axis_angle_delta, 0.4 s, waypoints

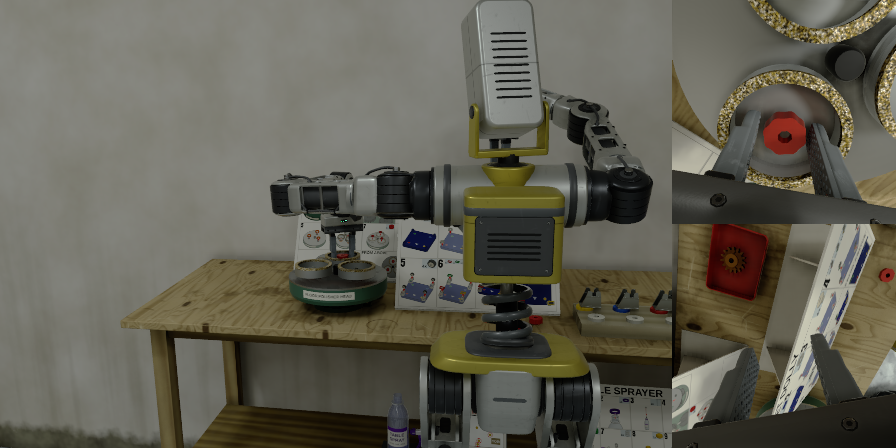R 530 -19 364, 1 0 -100, -90 -44 -1, 45. L 466 409 118, 0 0 -100, -42 91 0, 40. Base. Camera -1278 110 594, 96 17 -21, 17 -98 -3

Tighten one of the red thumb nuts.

right position: 0.0 0.0 0.0; rotation: 0.01 0.97 -0.24 0.1
left position: 0.0 0.0 0.1; rotation: 0.00 0.00 1.00 51.4
